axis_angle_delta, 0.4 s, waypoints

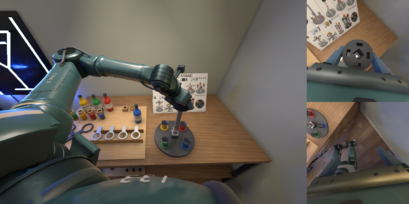R 309 -278 460, 0 0 -100, 0 -100 0, 110. L 480 107 296, 60 -25 -76, -36 -93 2, 77. Base. Head 30 40. Camera 103 42 595, 66 38 -64, 50 -87 0

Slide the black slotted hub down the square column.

right position: 0.0 0.0 0.0
left position: -0.1 0.0 -1.8; rotation: -0.64 -0.76 0.03 0.2; gripper: 7.0
base: 0.0 0.0 0.0
head: -0.1 0.0
